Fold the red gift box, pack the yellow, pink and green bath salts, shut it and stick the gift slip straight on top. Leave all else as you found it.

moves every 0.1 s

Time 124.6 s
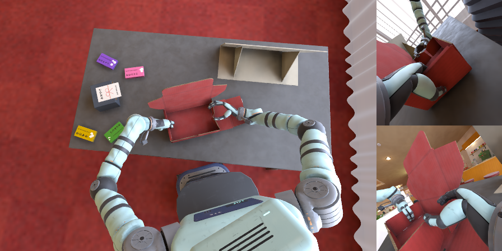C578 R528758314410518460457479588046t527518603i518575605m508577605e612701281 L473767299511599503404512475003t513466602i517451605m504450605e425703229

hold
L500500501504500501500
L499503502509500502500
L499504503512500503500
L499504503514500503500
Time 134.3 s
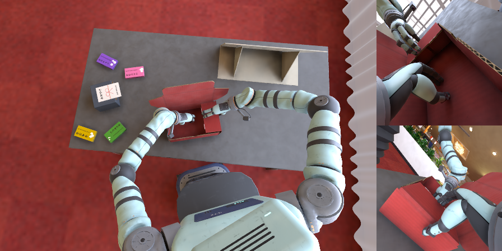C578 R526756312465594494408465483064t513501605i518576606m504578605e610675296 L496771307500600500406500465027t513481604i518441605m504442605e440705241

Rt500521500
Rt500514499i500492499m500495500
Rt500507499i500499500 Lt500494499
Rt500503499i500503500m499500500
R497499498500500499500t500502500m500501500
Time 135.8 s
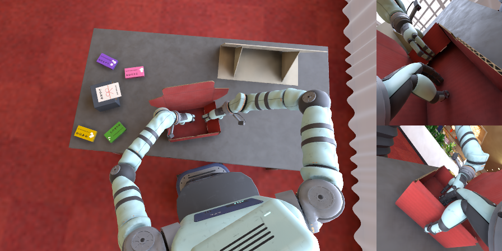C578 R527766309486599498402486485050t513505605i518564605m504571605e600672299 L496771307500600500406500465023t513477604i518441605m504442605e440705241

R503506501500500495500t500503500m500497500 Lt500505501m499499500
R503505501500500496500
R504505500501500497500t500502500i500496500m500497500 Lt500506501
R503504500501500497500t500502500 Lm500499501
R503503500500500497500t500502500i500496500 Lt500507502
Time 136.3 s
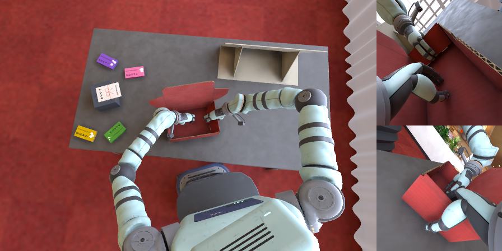C578 R529769309493600499401493485043t513508605i518561605m504567605e597670300 L496772307500600500406500465023t513477604i518441605m503441605e440705241

R503503501500500497500t500504499i500495499m500497499 Lt500508502i500496502
R503502501t500505499i500493499
R504500501500500500500t500507499i499491499m500495500 Lt500509501
R505499502500500502500t500509499i499488499m500494500 Lt500509501
R505499502t500509499i499486498m500494500 Lt500510501
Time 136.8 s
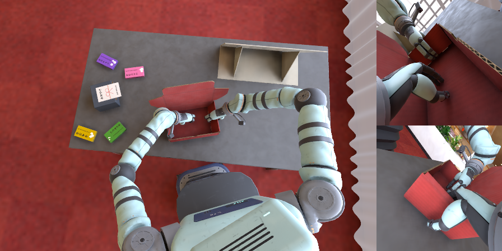C578 R530769310494600499401494485033t513516604i518561606m504562605e597670300 L497771307501600500406501465025t513478604i518442606m503441606e440705241

R504499502500500502500t501509498i499484497m500493499
R504498502499500502500t501507498 Li500495500
R505497502499500502500t500505499i499485496
R506497502500500502500t500504499i500485496m500496499 Lt501507501i500495500m501500500
R505497502500500503500t500509498i500481495m500492498
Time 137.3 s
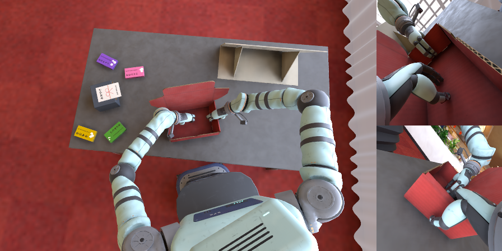C578 R531769310490600498402490484021t513524603i517557606m504558605e600671299 L496771307500600500406500465029t513481605i518439606m503441605e440705241

R504496501t501510497i500480494m500491498 Lt500506501
Rt501512496 Lt500502500i499500500m500501500
Rt501514496i498481494m500493499 Lt500493499i499506499m499503499
Rt501516495i498481493m500493498 Lt500485497i499511498m499505499
R501497500500500501500i498481493 Lt501478494i499516497m500507498
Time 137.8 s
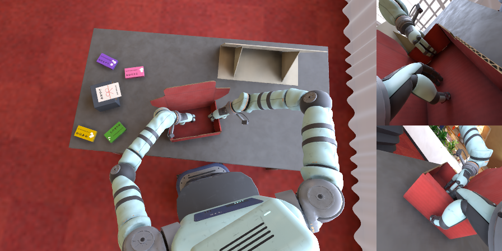C578 R532768310489599498402489484014t513525603i518551606m504552605e602672299 L497771307500600500406500465028t514481604i518438605m503443605e440705241

Rt502519493i498480492m500492497 Lt501477493i500517496m500506498
Rt502521492i497479492m500492498 Lt500484495i500509498m500502499
Rt503523491 Lt500496499i500499500m500498500
Rt503525490i501479492m500493498 Lt499517505i501488504m500491504
Rt503525489i499478491m501492497 Lt499517505i501484505m500488505
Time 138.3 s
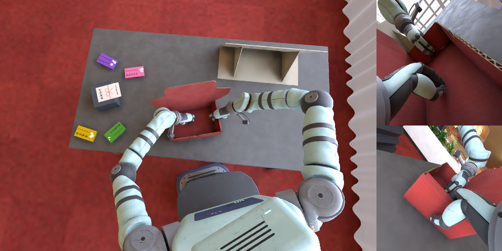C578 R533768311488599498402488484010t513526603i517548606m503549605e603672298 L496772307500600500406500465000t514464600i517454601m504450602e440705241

R499498500t503526489i499477491 Lt499520505i501481505m500487505
Rt503527488i499477490m501492497 Lt498520504i501481504m500487504
Rt504529487 Lt498519503i501482503m500488503
Rt504530486i499478489 Lt498518502i500483502m500489502
Rt504530485i498477488 Lt499516501i500485501m499491502
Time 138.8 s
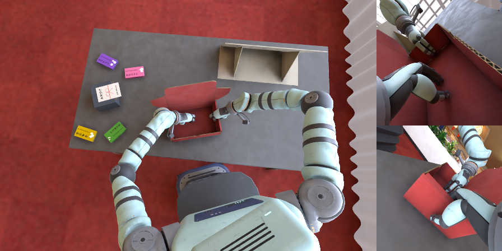C578 R533768311488599498402488484007t513527603i518545606m504547605e603672298 L496771307500600500406501465026t513479604i518442605m504439605e440705241

R498499500503500500500 Lt499514501i500487501
R498501501509500501500t504531484i498477488m500493496 Lm499496502
R497503502513500502500 Li500492501
R497504504514500503500t504531483i498477487 Lt500506501i500495501m500498502
R497506504514500503500 Lt500501501i500498501
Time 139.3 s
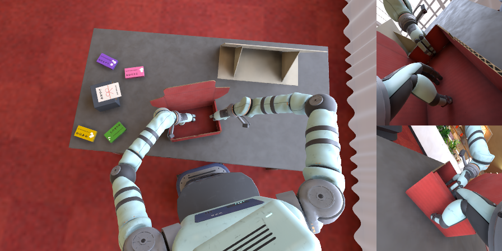C578 R533769311485598514402488483003t514529602i518544606m504546604e607675296 L497771307500600501406501465042t512490605i517433606m503438606e440705241

R497507505513500502500m500493496 Lt500498501i501501501m500499502
R497508506510500502500t501515494i499488495m500497498 Lt500496500i501502500
R497508506t500499500i501500500m499500500 Lt501494500i501503500m501500501
R497508505502500500500i500501500m500501500 Lt501492499i501505499m501500500
Rt499499500i499502500m500502500 Lt502490499i500506499m501501500
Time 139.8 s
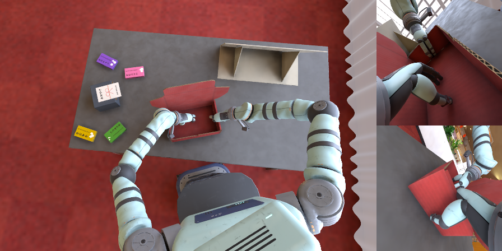C578 R532770313482594528403487481007t515526603i519545606m504546604e611680294 L497771307500600501407501464042t512490606i518433607m503438606e440705241

R499505502t499500500i499502500m501503501 Lt502488499i500508499
Rt499499499i500503499m500504500 Lt502487498i500509499m500502500
Rt499497500i500510499m500506500 Lt502485498i500508499m500503500
Rt498496501i500511499m499505501 Lt502485498i499507499m500504500
Ri499510499m499504501 Lt501487498i499507499m500504500
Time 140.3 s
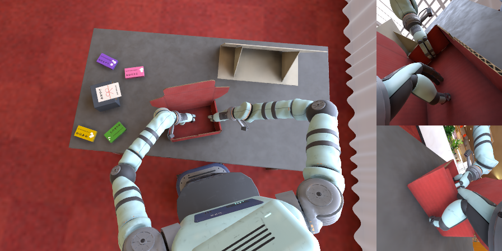C578 R531771313482595527403488481019t514522603i518554605m504553604e611680294 L497771307501600501406501465030t513481604i518439606m503438606e440705241

Ri499503500m499502501 Lm500505500
Rt500502501i499498500 Li499507499m501504500
Rt500504500m500501500 Lt499503501m501504500
Rt500504500i500497500 Lt499507501
R501507501
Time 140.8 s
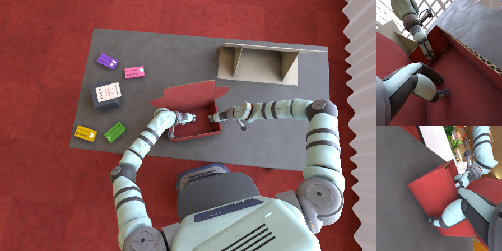C578 R531771313482595527403488481021t513523604i517556605m503556605e611680294 L497772307502600501406502465020t513474603i517441605m504442605e440706241

R501511501t500503500m500498500 Lt499507501
R502512501t501511497i500494498m500496498 Lt499507501i500506499m500501500
R502512501t502517495i500490497m500494498 Lt499507501
R501506501500500499500t501507498i500496499m500498499 Lt500507502m500499500
R500497501498500497500t500498500i500503501m500503501 Lt500508502i501506499
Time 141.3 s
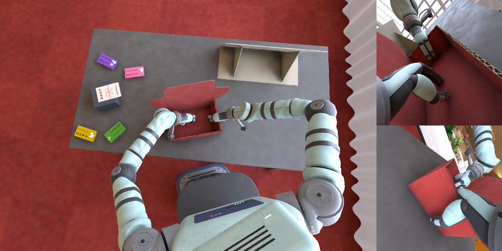C578 R532771313485595527402490482015t512525604i518552604m503553604e609679295 L497772307502600501407502464023t513478604i517441605m504443605e440705241

R499486500496500496500t500496500i500505501m500504501 L494493496t500514502i501500500m500492501
R499475498494501495500t500495501i500505501m500505501 L493469491t499523500i501490500m499485500e476483499
R500463492491502494500t500496500i500504500m500504500 L494448489500499500500t500520499i500481501m499481500
R503454486488503493500t501500500i500501500m500501500 L493444486500497500500t500515499i500478500m500481499
R507457486489509495500t501496500i500505500m500505500 L489453484500491500500t500509500i499483500m500487500
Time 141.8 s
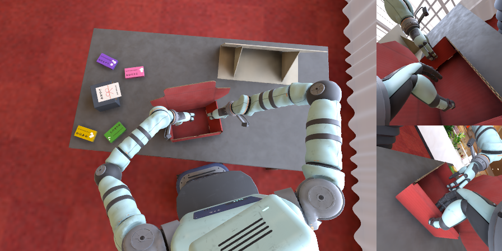C578 R532757310496599513401498486027t512519604i518559605m503558605e601656301 L494754303500600500407500462062t513500604i518427606m503424605e428696240

R511466491493517498500t501489500i500510500m500510500 L483465483500484500500t500504500
R514474495495522499500t500484500i500515500m500515500 L479473484499478499500i500496500
R515478497497524500500t500482500i500517500m500518500 L477478484499475499500
R515479498498525500500t500485500i500516500m500516500 L476481484500474500500
R515479498498526501500t500490500 L476482483500474500500
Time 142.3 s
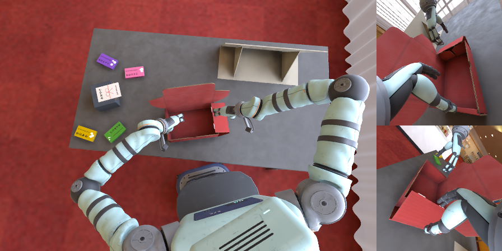C578 R539742307500600504404499526065t513501605i518578606m503578606e611643298 L482740295500600501430500428075t513504604i518417606m503417606e413689227

R515479497499526501500 L475482483499474500500
R515480497499526500500 L475481483499474500500
R515480498498525500500 L476481483500474500500
R515480498498525501500 L476482484500474500500
R514481498499524501500e509491493 L478484485500476500500
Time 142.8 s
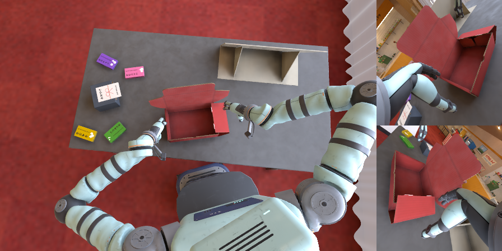C578 R548731306500600501428500569075t513496605i518583605m503583605e622640292 L469730285500600500473500404075t513504604i518417606m503417606e406685214

R512483498499520500500e505491495 L481486487499479500500
R509487498499515500500e504494496 L485489490499483500500
R506491499500511500500 L489491493500488501500
R504495499500507500500 L494495495500494501500
L498497497500498500500
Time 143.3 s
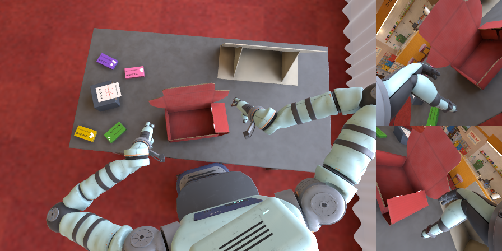C578 R552725306500600500449500586075t513496605i518583605m503583605e624637290 L461725281500600500500500400075t513504604i518417606m503417606e403681210

hold
hold
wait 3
R501499498
hold
R501498498
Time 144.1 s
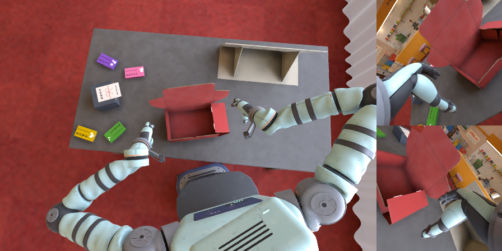C578 R552725306500600500449500586075t513496605i518583605m503583605e624637290 L461725280500600500501500400075t513504604i518417606m503417606e403681210

hold
hold
R492507501500487500500t500503500i500497500m500497500 L504505505500513500500t500496500i500503500m500503500
R484515502500473500500t500508500i500492500m500492500 L508511512500526500500t500491500i500508500m500508500
R481517503500469500500t500511500i500489500m500488500 L509513516500531500500t500488500i500511500m500511500
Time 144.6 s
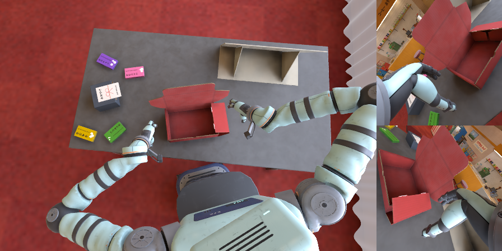C578 R549728306500600500434500575069t513499605i518580606m503580605e623638291 L463727283500600500482500402068t513501605i518421606m503420606e403681210

R481516504500468500500t500511500i500489500m500488500e480502511 L509513516500532500500t500488500i500510500m500511500
R481516503500468500500t500510500i500489500m500488500e473498513 L509513515500532500500t500488500i500511500m500512500
R481516503500469501500t500510500i500491500m500495500 L509512515501531499500t500497500i500501500m500501500
R481516502500469501500t500503500i500496500m500495500 L509512515501531499500t501484498i500509499m500505499e510506521
R481516502500469501500t500504500i500495500m500494500 L510512515501532500500t500498500i500504500m500504500e514509524
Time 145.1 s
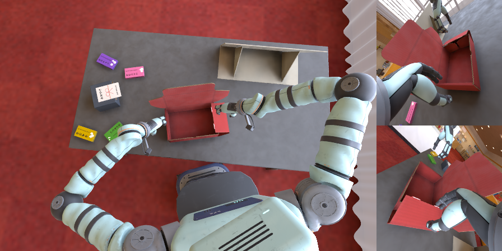C578 R538738308500600500403500523040t513513605i518565606m503566606e608639298 L467735292500600500429500429042t513487605i518432606m503431606e406682219

R484517502500473501500t500503500i500494500 L510513515500532500500t500498500m500505500e517510527
R487518502500478501500t500504500m500495500 L509513515500531500500t500489498i500509499m500506499
R492521502500485502500t500505500 L509514514501529500500t500502500i500501500m500501500
R496522501500492503500t500501500i500498500 L508515512501525500500t499500500i500503500m500503500
R499523501500497504500t500508499i500494499m500496499 L506519508501518501500t500501500i500501500m500501500
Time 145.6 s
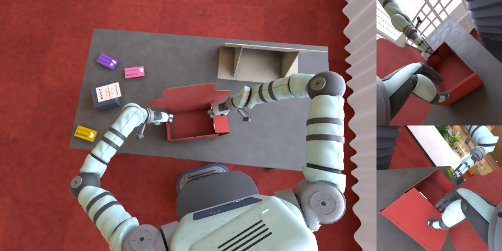C578 R532750310498600499401497487029t513517605i518559606m503559606e596648302 L472744301501600499403501478030t513481604i518440605m503438605e417688234

R501523501500500504500t500503500i500500499m500499500 L504523506501510501500t501488498i500509498m500504499
R502524501500501504500t500502500i500501500 L502526503500504500500t500499500i500502500m500501500
R501530500500500504500 L500527503500501500500t501489497i500508498m500505499
R499537501499500505500t500506500m500501500 L498530504t499506501i500496501m500501501
R498529503499501505500t500504499i500498500m500497500 L499528504i500500501m500502501
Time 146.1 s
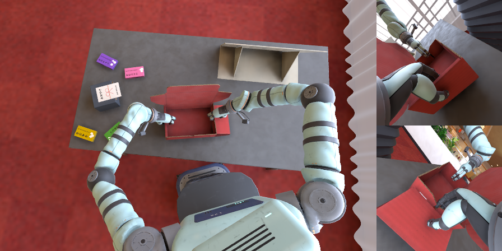C578 R532764311491600498401491486029t513517605i518559605m503558605e599664301 L472759303500600499401500487019t513476603i518447604m503442605e425696238

R500514501i500495500m500494500 L501515502i500501501m500504500
R501503498t500499500i500495500 Lm500505500
Ri500495500m500494500 Lt501490498i500505498m500503498
R501498498i500494500m500494500 L500498497t502476493i499512495m500506497
Ri500494500m500494500 Lt504464485i499520491m500510496
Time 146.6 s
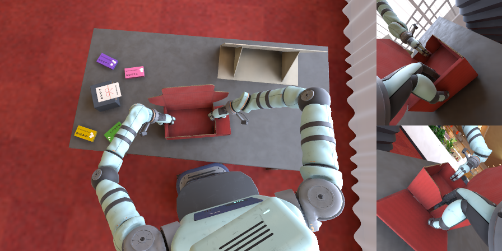C578 R532768311488599498402488487021t513518605i518552606m503551606e600669300 L472763303500600500401500487012t513473603i518451603m504447604e427698238

Ri500494500m500494500 Lt504468483i499519491m500510496
Ri500494500m500494500 Lt504473485i499519491m500508497
Ri500494500m500494500 Lt503476487
Rt500504499i500496499m500499499 Lt503481491i499514494m501506498
Rt501519495i499490495m500495496 Lt502486494i500511496m501504499
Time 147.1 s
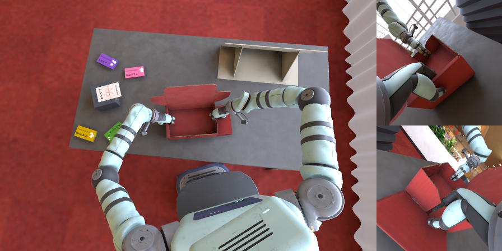C578 R531768311488599498402488487013t513519605i518544606m503544606e600669300 L472763304500600500401500487004t513468602i516452603m503450603e427698238

Rt503532488i498483490m501491494 Lt502492497i501507498m501502499
Rt504537482i498478486m501487493 Lt501497499i501504499m500501500
Rt504528485 Lt501500500i500503499
Rt503528485i497479487m500488493 Lt500502501i500501500m500500501
Ri498478487m501487493 Lt500503501
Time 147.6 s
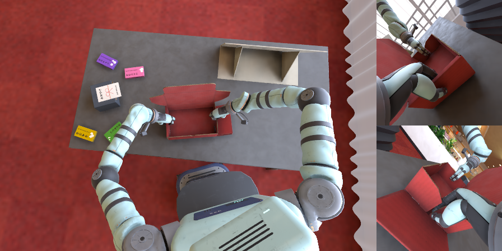C578 R531768311488599498402488487000t514532602i518541604m504541604e600669300 L473763304500600500401500487008t513470603i518450604m503449604e427698238

Lt500503501i500500501m500499500
R501499499501500500500t504528484 Li500499500m500499500
R500501498506500501500 Lt500503501i500498500
R500502498511500502500 Li500498500
R501503497513500502500
